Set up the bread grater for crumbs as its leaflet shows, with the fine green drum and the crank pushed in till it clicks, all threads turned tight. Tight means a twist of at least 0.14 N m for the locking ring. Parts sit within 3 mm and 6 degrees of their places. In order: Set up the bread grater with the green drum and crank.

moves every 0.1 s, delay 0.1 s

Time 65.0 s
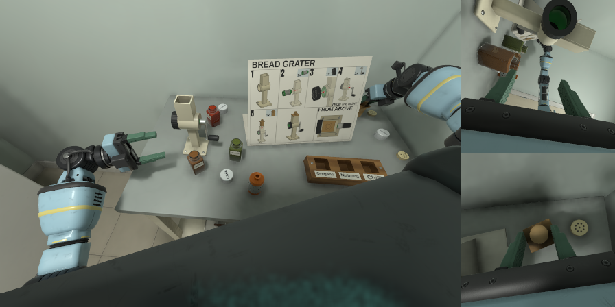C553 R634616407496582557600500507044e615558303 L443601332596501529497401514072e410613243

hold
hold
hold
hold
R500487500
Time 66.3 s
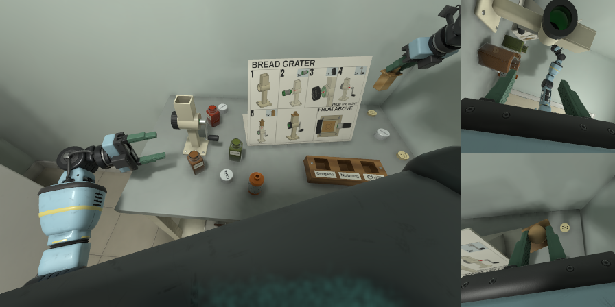C553 R634574399496582557600500507026e625543294 L443601332596501529497401514072e410613243

R500443487
R499455490
R500469493
R500485497
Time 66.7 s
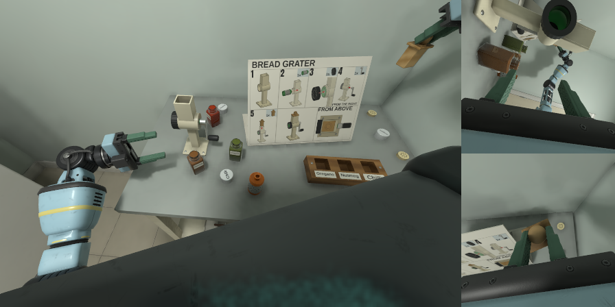C553 R635551394496582557600500507026e625537293 L443601332596501529497401514072e410613243

hold
hold
R500500500500501501500
hold
R500499500500500500500
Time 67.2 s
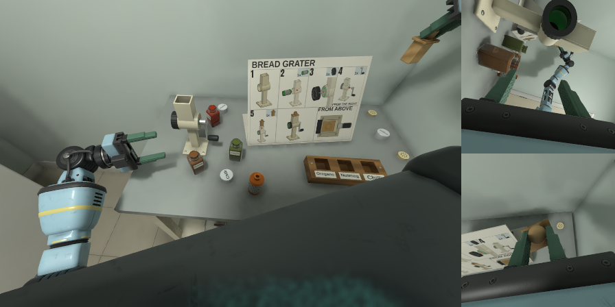C553 R635549393496582557600500507026e625536293 L443601332596501529497401514072e410613243

hold
hold
B499504500
B497510500
R498499499 B495518500
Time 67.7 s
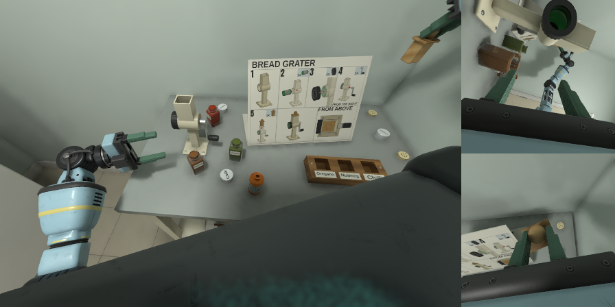C553 R635549393496582557600500507026e624535293 L443601332596501529497401514072e409613242

B493524499
B492528499
B491531499
B491533500
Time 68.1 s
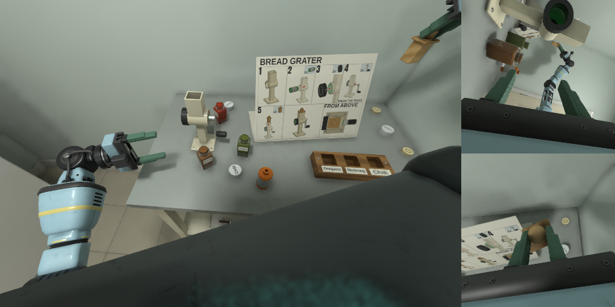C553 R635549394496582557600500507026e625536293 L443601332596501529497401514072e410613243

B491532500
B491530500
B493526499
B494520499
